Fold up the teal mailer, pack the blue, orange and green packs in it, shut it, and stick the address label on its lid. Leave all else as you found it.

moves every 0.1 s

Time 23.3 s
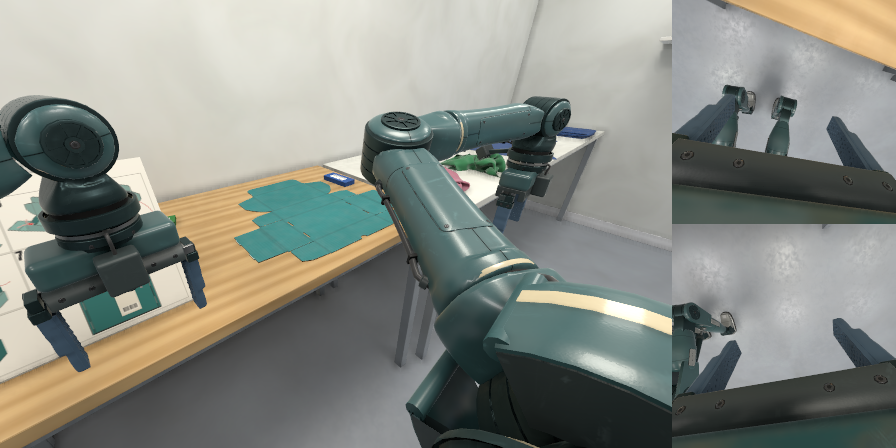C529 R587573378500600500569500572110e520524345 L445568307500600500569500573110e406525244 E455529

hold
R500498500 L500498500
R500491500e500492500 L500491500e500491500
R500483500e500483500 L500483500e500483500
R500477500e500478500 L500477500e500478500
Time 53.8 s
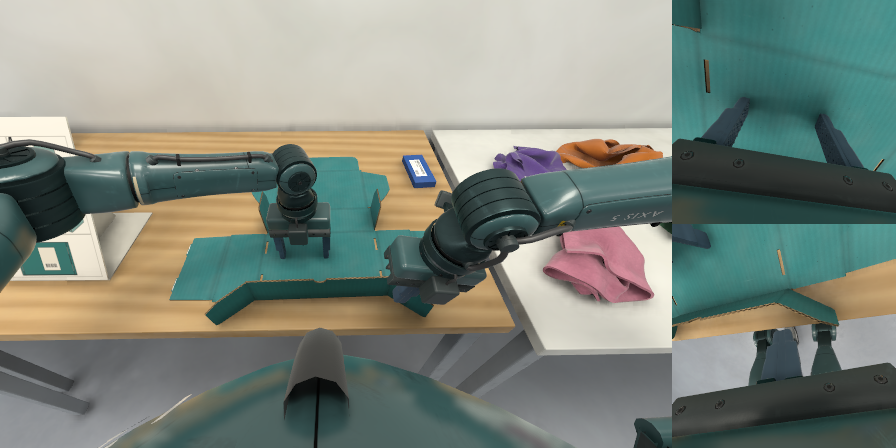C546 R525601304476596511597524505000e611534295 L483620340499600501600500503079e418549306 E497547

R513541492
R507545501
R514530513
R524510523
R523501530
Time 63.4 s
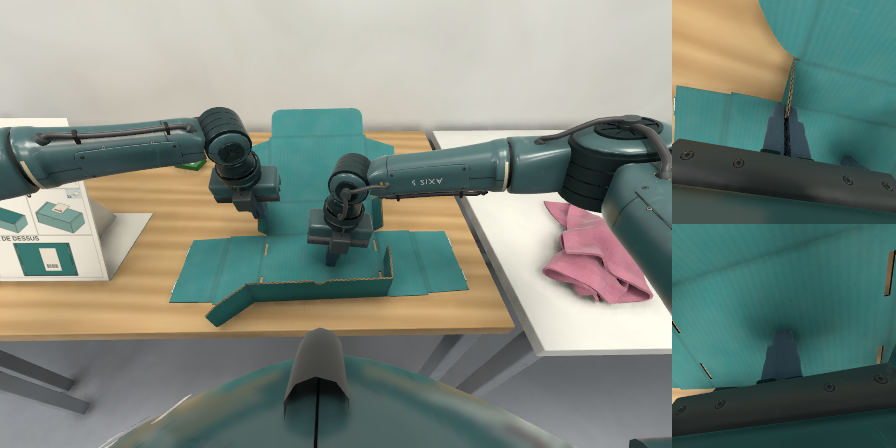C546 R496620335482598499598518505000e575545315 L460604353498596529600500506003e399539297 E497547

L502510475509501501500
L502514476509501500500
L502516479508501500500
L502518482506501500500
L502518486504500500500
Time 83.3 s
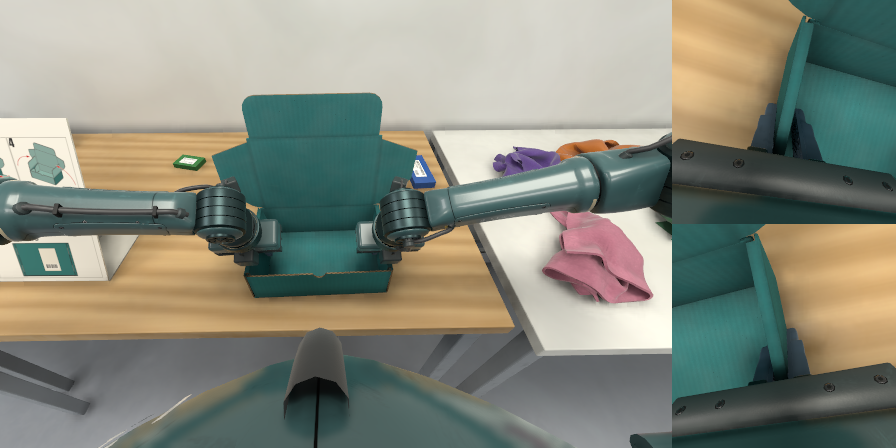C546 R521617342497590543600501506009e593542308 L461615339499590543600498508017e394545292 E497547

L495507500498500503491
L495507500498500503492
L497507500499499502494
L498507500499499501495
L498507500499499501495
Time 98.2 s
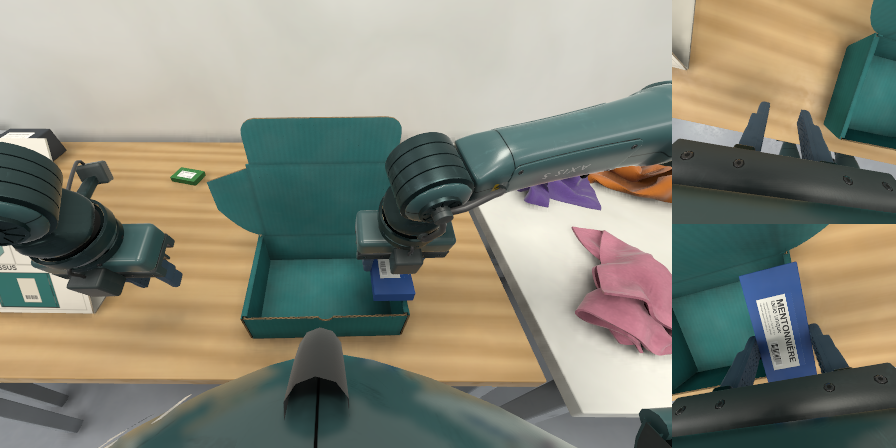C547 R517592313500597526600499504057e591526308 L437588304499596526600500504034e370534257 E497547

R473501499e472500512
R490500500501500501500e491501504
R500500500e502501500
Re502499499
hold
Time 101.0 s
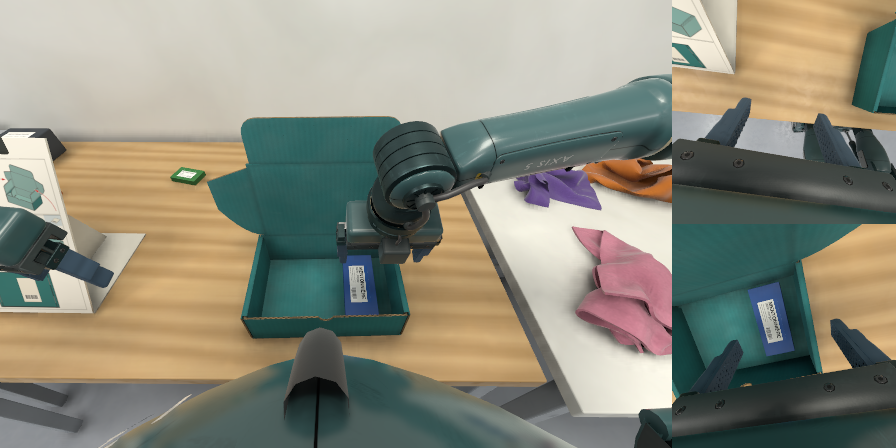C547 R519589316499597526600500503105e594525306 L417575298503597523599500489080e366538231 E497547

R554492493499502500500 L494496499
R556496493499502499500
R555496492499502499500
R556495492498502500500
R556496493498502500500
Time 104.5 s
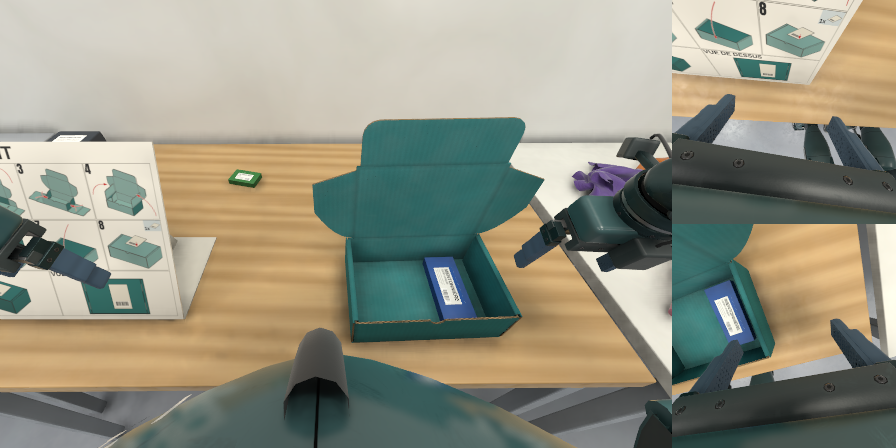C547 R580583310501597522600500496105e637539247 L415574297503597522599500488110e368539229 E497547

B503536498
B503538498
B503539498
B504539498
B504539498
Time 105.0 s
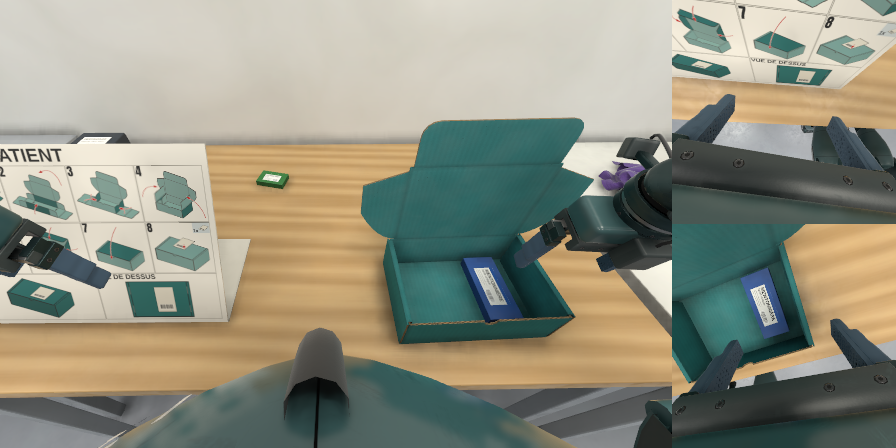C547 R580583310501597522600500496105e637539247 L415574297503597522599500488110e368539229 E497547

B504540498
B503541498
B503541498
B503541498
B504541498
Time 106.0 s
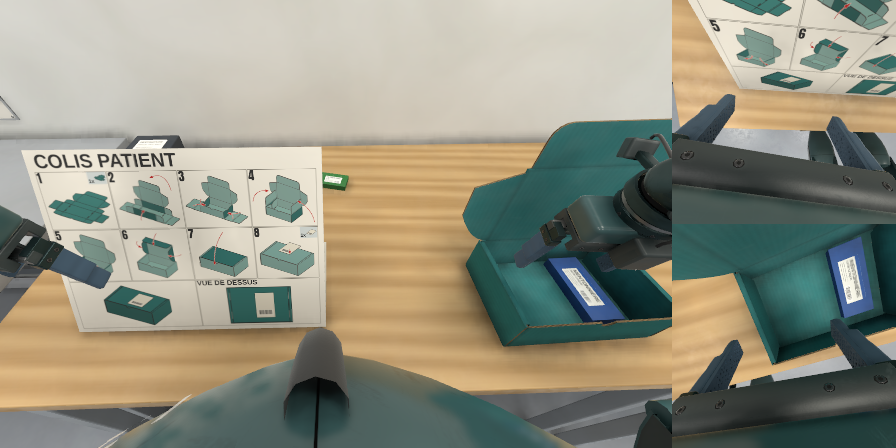C547 R580583310501597522600500496105e637539247 L415574297503597522599500488110e368539229 E497547

B503538498
B504538498
B504538498
B503537498
B503535498
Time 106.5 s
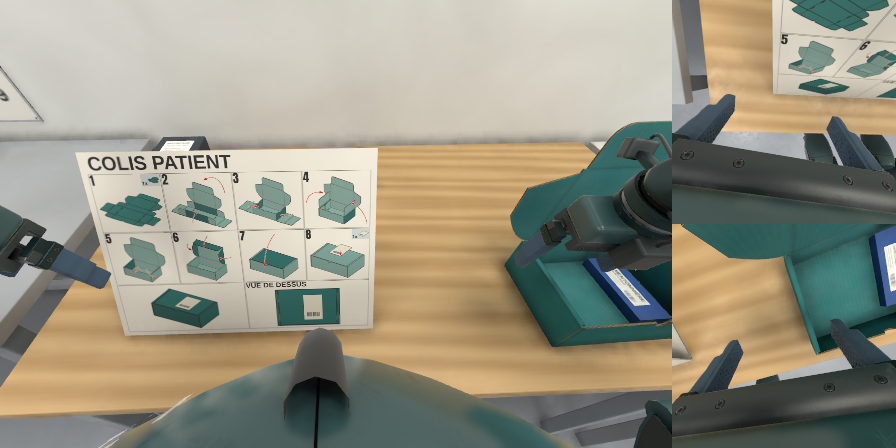C547 R580583310501597522600500496105e637539247 L415574297503597522599499488110e368539229 E497547

B503534498
B503533498
B503532498
B503531499
B502530499
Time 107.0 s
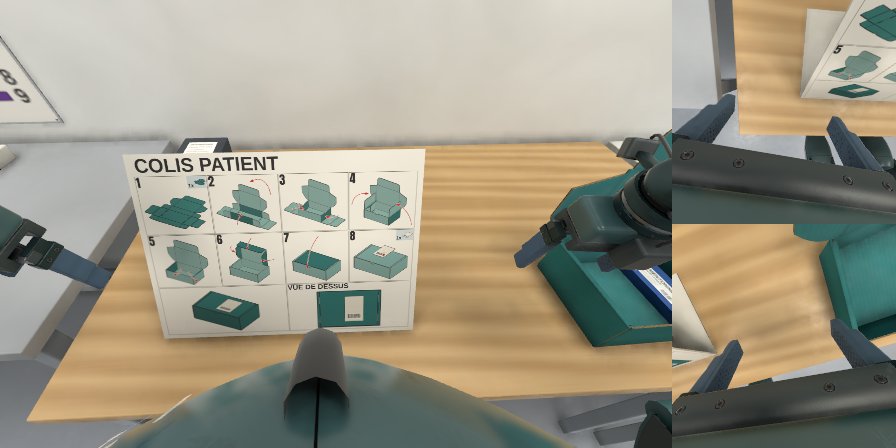C547 R580583310501597522600500496105e637539247 L415574297503597522599500488110e368539229 E497547

B502528498
B502526498
B502524499
B502523499
B502521499
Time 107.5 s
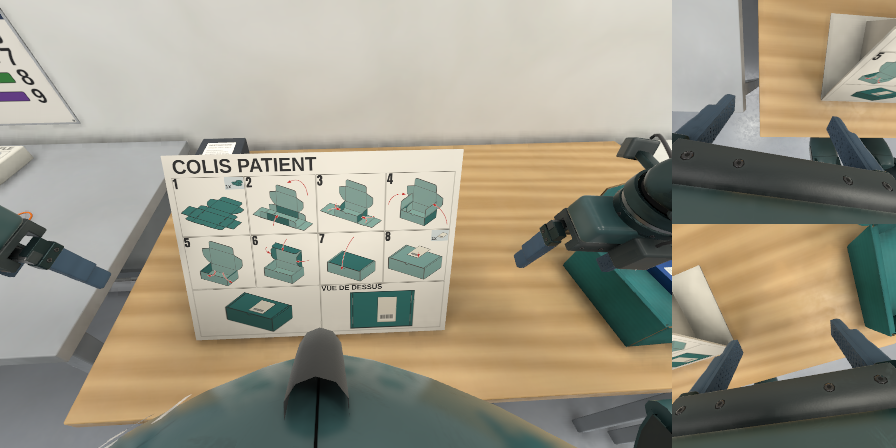C547 R580583310501597522600500496105e636539247 L415574297503597522599500488110e367539229 E497547

B502519499
B502517499
B501515499
B501513499
B501512500
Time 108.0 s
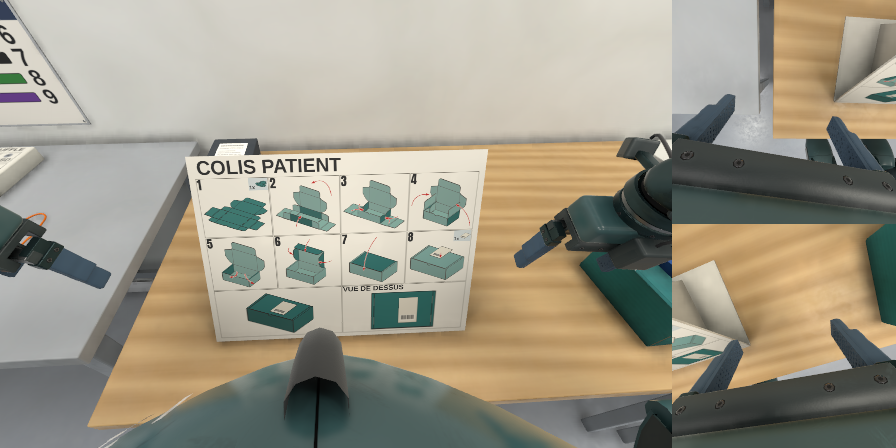C547 R580583310501597522600500496105e636539247 L415574297503597522599500488110e367539230 E497547

B501510500
B501507500
B500505499
hold
hold
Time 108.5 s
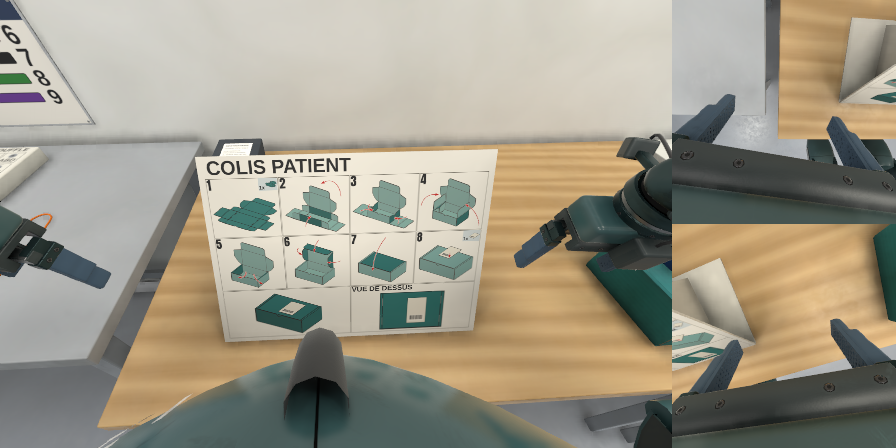C547 R580583310501597522600500496105e635539247 L415574297503597522599500488110e366539230 E497547

hold
R509502521501501500500 L504511518501507499500
R516503541502502500500 L507521537502515498500
R516506550502502499500 L508526545502518498500
R513508551502502499500 L507525545503518498500
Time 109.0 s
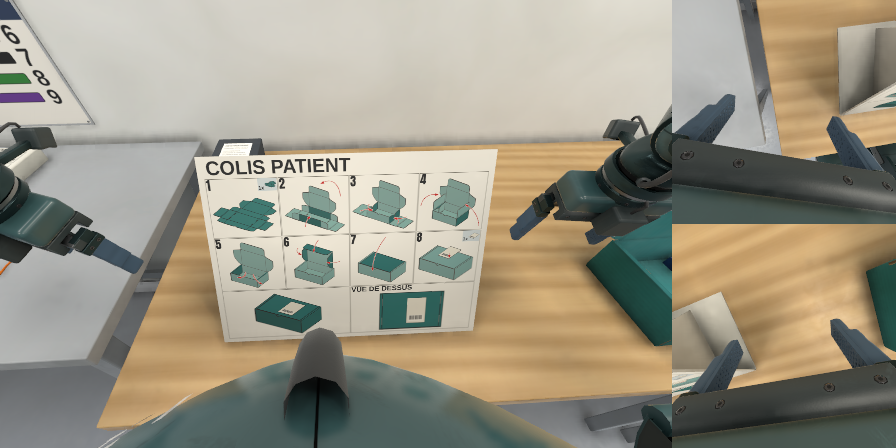C547 R585585326502597524600500493105e634537254 L417583312510597523595498468110e366537238 E497547

R508511550503502499500 L507523545503518498500
R503514551503502499500 L508522546503518498500
R498517551503502500500e485495539 L513519547503518498500
R494517550503503500500 L518516546503518498500
R491514549503503499500 L523513544503518497500e516498541
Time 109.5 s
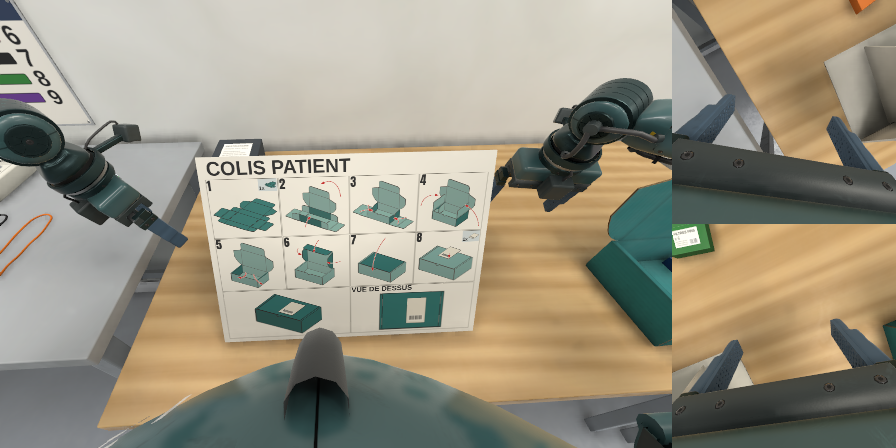C547 R584593353503596528599500489105e627535274 L424593336522595522579496438110e371537259 E497547

R488513549503502499500 L527510542503517497500
R484509550504502500500 L530508541503517498500
R481505550504502500500 L534508539503518498500
R478503548503502499500e465499539 L537507534503518498500
R474503546503502499500e461499538 L541506528503518498500
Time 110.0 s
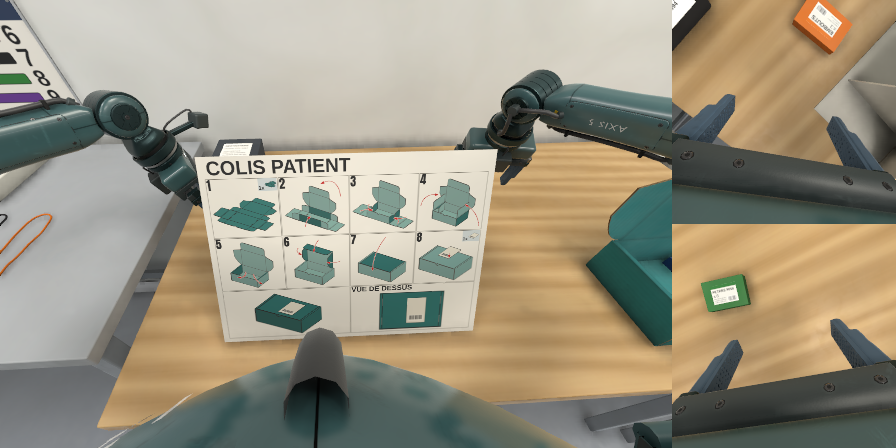C547 R574597379506594533599500485105e612536295 L442598357532593517554497416110e383539281 E497547

R470503543503502499500 L545504522503517498500
R468504540503502500500 L547503516503517498500
R465505537503502500500 L550502513503517497500
R467506530503502500500 L549503510503516497500e532505523
R478503517 L548502509502512498500e534502522
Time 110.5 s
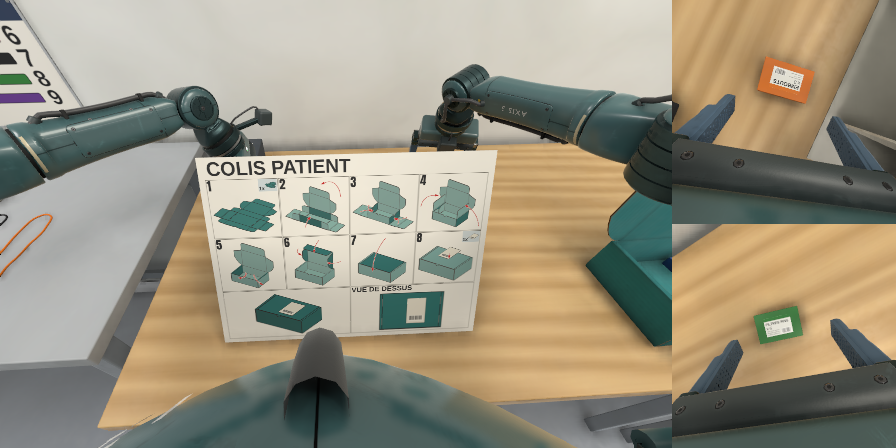C547 R557601398507593536598500481105e589539310 L467600365541591510525499403110e401543297 E497547

R493501506 L543501508501507499500e532502518
R500500501 L526500505501503500500
L508500502
hold
hold
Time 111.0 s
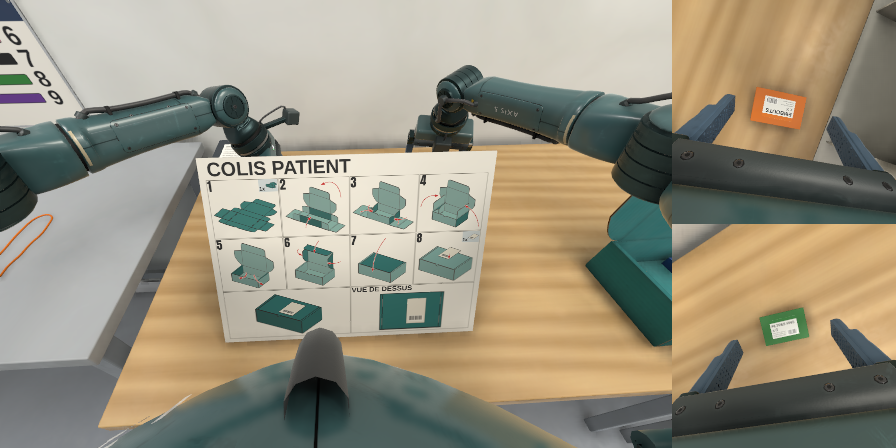C547 R557601398507593537598500481105e586539311 L477600367541591509521500402110e410544302 E497547

hold
hold
hold
L499499500
hold
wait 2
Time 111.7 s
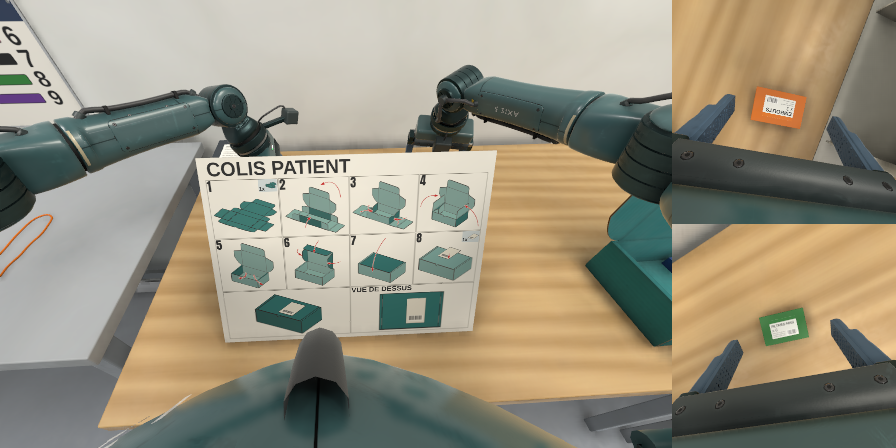C547 R557601398507593537598500481105e586539311 L476600367541591509521500402110e409544302 E497547

R499517501 L499518500
R499534502 L498534500
R498538502500499499500 L498538501
R499530501 L498530502
R498523500 L498523500
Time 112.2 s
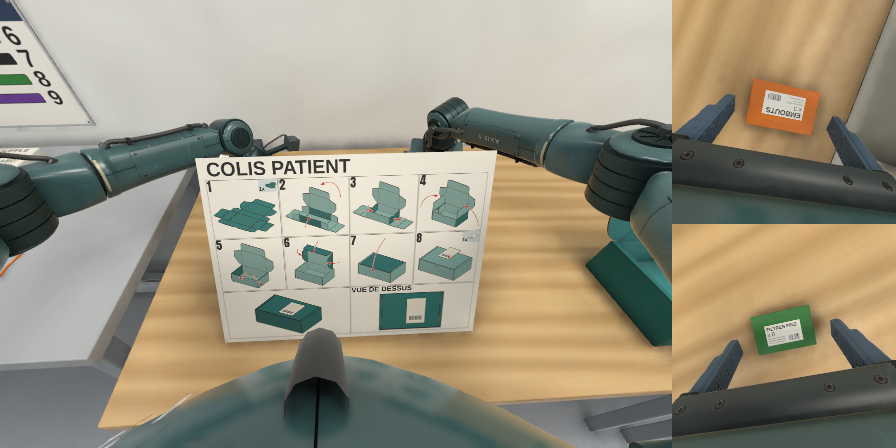C547 R556616399507593537598500482105e583546312 L475615367541591509521500402110e410551302 E497547

R500518501 L499518500e502506500
R499510501 L500510500
hold
hold
R500499500500500500497 L499499500500499500497
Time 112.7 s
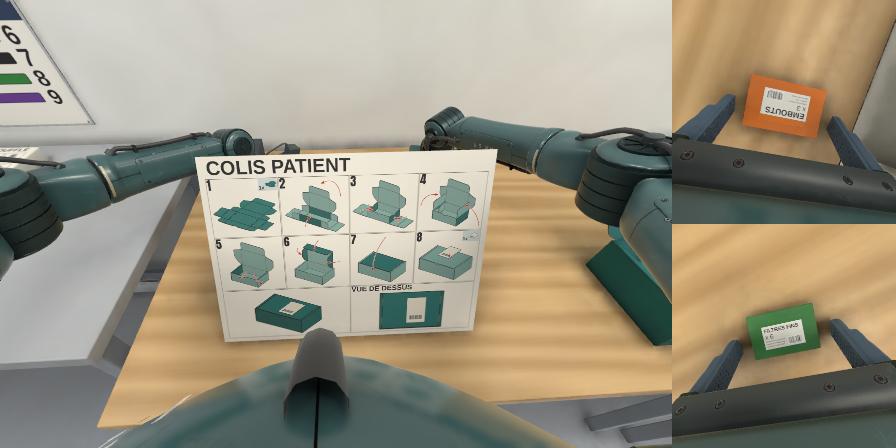C547 R556619399507593537598500482105e582549312 L475618367541591509521500402110e411552302 E497547

hold
R500500500500500500497 L500500500500500500500
L501500500500500500497
R500500500500500500497
L500500500500500500497
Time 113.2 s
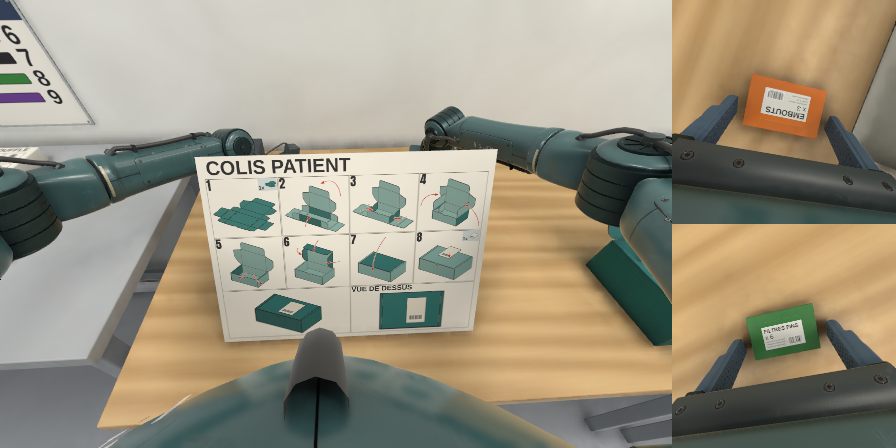C547 R556619399507593537598500482096e582548312 L475618367541591509522500402101e411552302 E497547

R500500500500500500497
L500500500500500500497
R500500500500500500497
L500500500500500500497
R500500499500500500497
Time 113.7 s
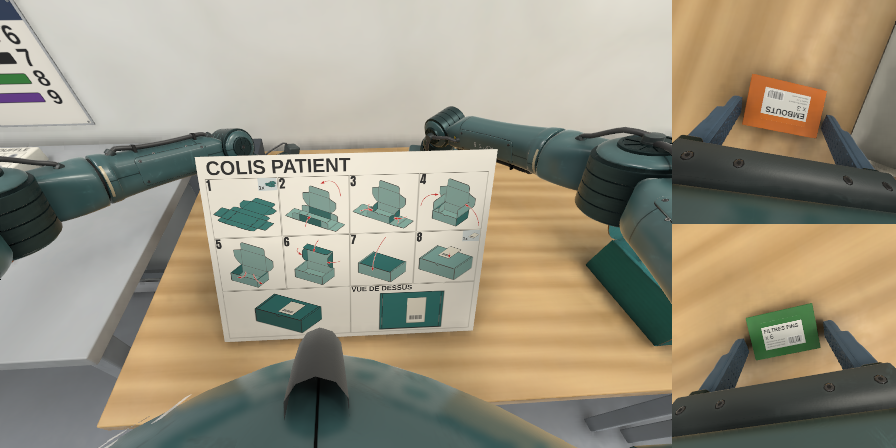C547 R556619399507593537598500482087e582548312 L475618367541591509522500402095e411552302 E497547

L500500500500500500497
R500500500500500500497
L500500500500500500497
R500500500500500500497
L500500500500500500497
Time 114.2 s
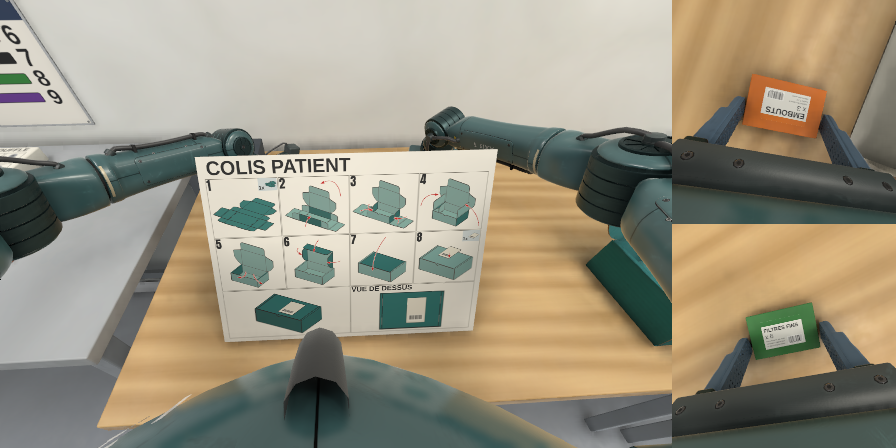C547 R556619399507593537598500482081e582548312 L475618367541591509522500402086e411552302 E497547

R500500500500500500497
L500500500500500500497
R500500500500500500497
hold
R500500500500500500497 L500500500500500500497
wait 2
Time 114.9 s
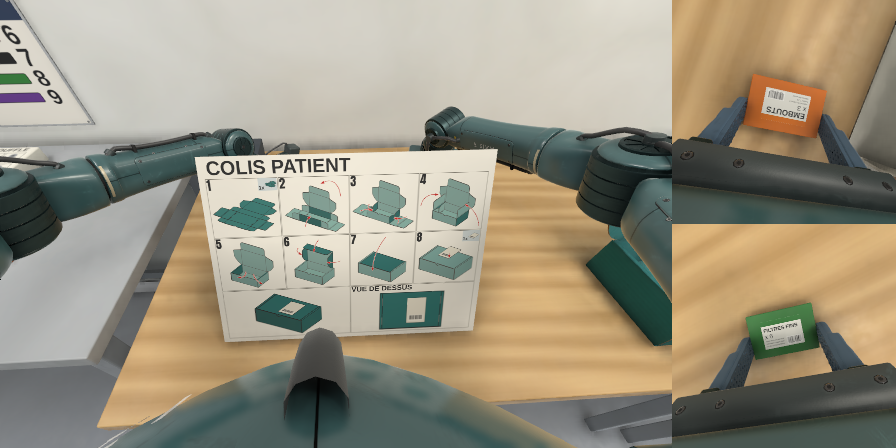C547 R556619399507593537598500482074e582548312 L475618367541591509522500402084e411552302 E497547

hold
R502477499 L496478500
R505456496 L490458499
R513449489 L475457496
R521457480 L461471493e471484485
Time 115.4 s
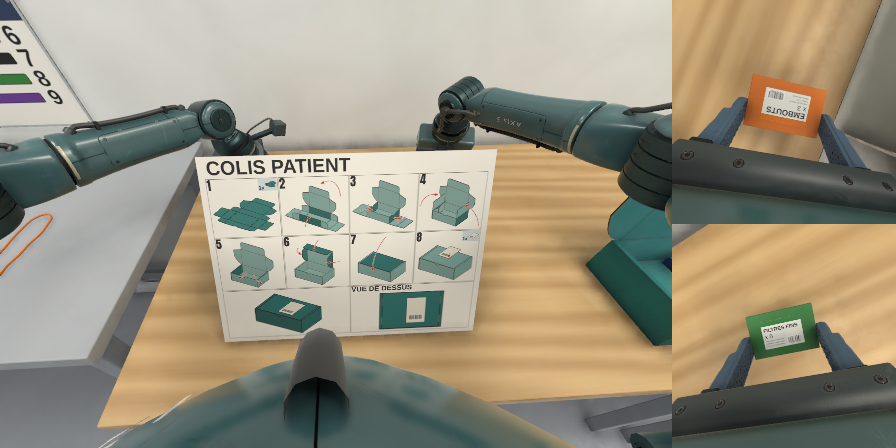C547 R560602396507593537598500482074e589541310 L468604366541591510522500402084e405547300 E497547

R529464473499500501500 L451483490500497500500e465488479
R532471468499499501500 L449491486500494500500e462493472
R531474464498496500500 L451494480500489500500e462495469
R528473462498494500500 L454492475499484500500e461493462
R526473460498492500500 L458489469499482500500e462492457
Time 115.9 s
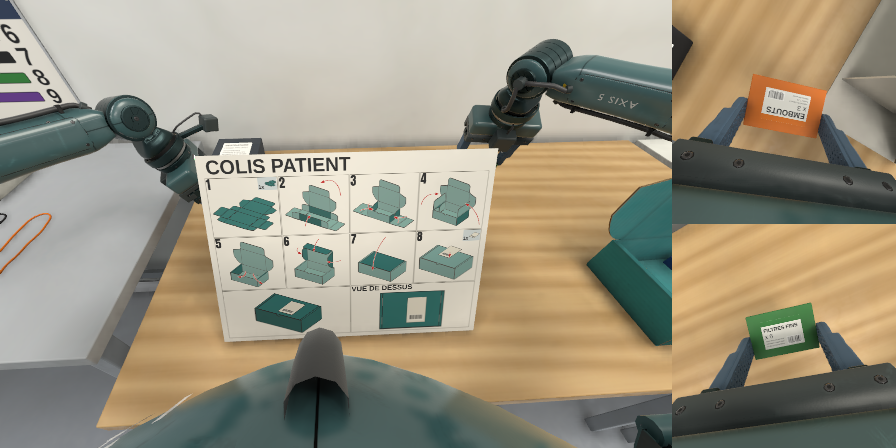C547 R576585378505593536599500488074e611532295 L442598355539591517541500409084e385542283 E497547

R524472459498492501500 L462486464500482500500e465491453
R519475456497492501500 L466486462500482500500
R515477453497492500500 L466485461500482500500
R507484449497492500500 L469483460499483500500
R501489447498493500500 L473481458499482500500
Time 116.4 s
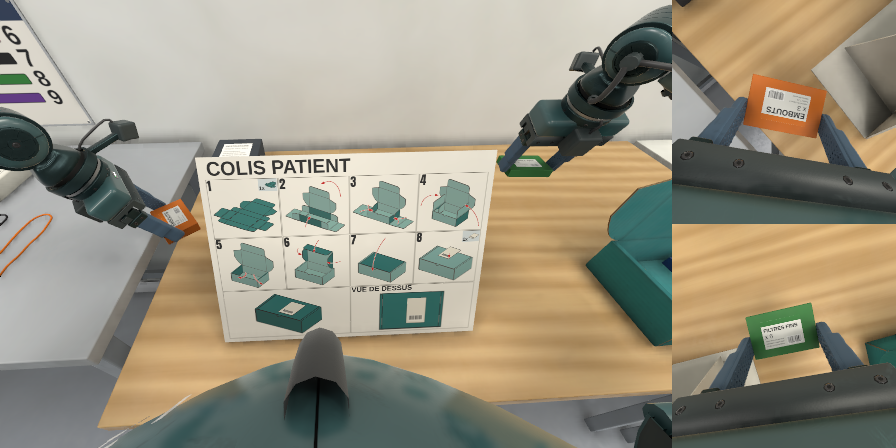C547 R584574353499594533600500503074e626531275 L424590334531590529569500427084e370539256 E497547

R495495446 L479478457499482500500
R490499446499499501500 L484476455499483500500
R487504446 L487475454499483500500
R486506447 L490476454500483500500
R486508449 L490477455500486500500
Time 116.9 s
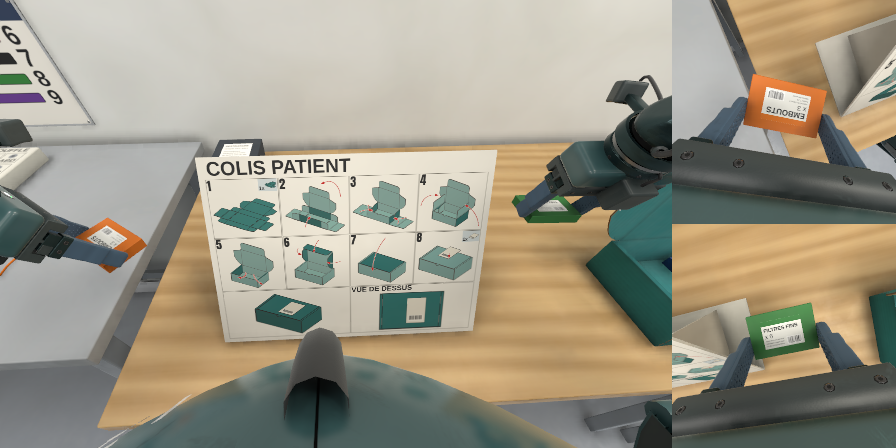C547 R579574325498594533600500505074e633535257 L417577309520590538589500454084e366539228 E497547

R487507455 L491481459499491500500e505510459
R491505473 L495489475
hold
hold
R500501500
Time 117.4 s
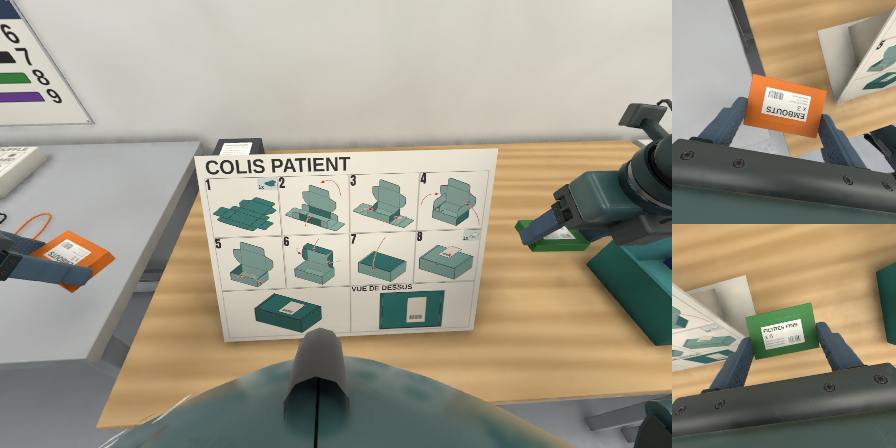C547 R576575315498595533600500505074e635537250 L415573301518591538591500458084e367541217 E497547

hold
B500499500
B499497500
B499495500
B499493500
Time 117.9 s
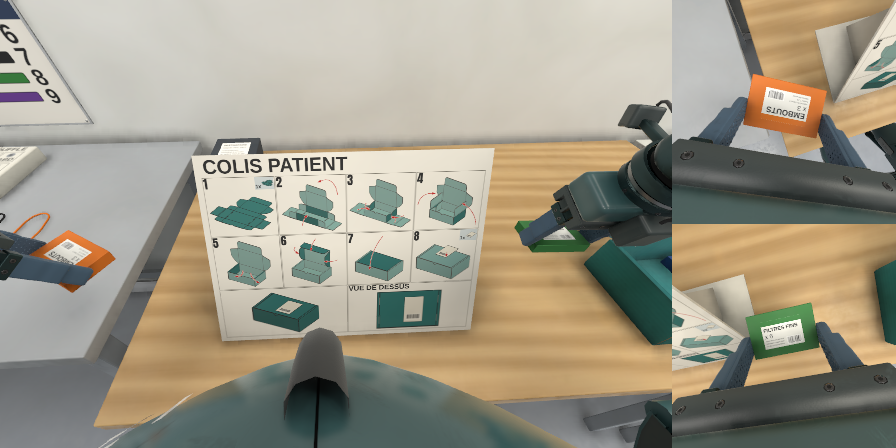C547 R576575315498595532600500505074e634537251 L415573301518591538591500458084e367541218 E497547

B498491500
B497488500
B497486501
B497484501
B497483501
